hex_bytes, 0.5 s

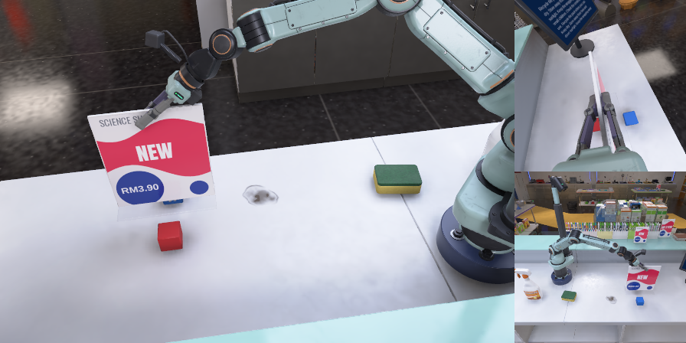R -223 459 676, -78 62 -10, -12 0 99, 6. Camera 721, -3 66 75, 100 5 0

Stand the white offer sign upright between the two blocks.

66380B93D800800800FFA
